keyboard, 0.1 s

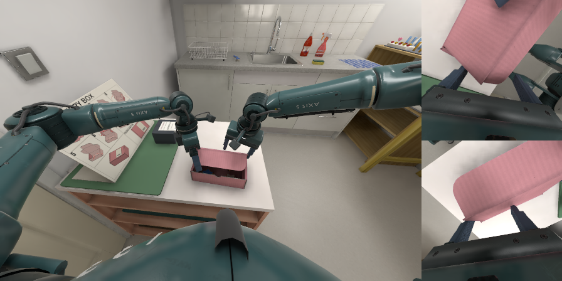R 99 395 362, -10 98 17, -93 -15 35, 81. L -53 404 333, 16 97 -16, 21 -20 -96, 100. Base. Head 6 43. Camera 533, 0 69 73, 100 0 0

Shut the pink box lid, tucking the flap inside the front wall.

R> x1 L> x1
